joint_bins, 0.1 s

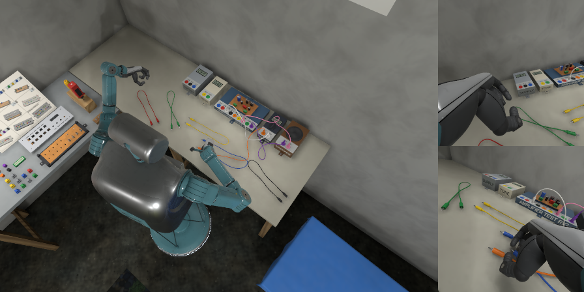R joints 22 36 -56 121 13 -65 75, 379 -64 26, -6 42 -91, 100 0 -7, 9, tips 18 30 106, 18 64 108, 7 44 74. L joints 41 33 13 94 58 -99 13, 523 355 265, -1 -50 -87, -100 2 0, 9, tips 17 -30 106, 18 -64 108, 6 -43 74. Torso joints 375. Base. Camera -206 -509 1527, 38 22 -90, 44 -90 -3

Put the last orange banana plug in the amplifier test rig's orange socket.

127 129 128 127 127 134 128 24 128 128 128 128 128 128 128 128 128 128 128 128 128 128 128 128 25 128 128 128 128 128 128 128 128 128 128 128 128 128
